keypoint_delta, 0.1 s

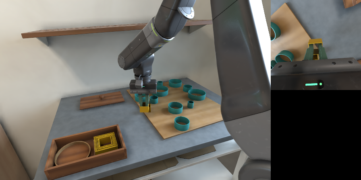R 21 358 591, 1 100 0, -99 1 12, 14. Base. Camera 437, -2 42 91, 100 5 0

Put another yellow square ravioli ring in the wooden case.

R465500461503500503494499496
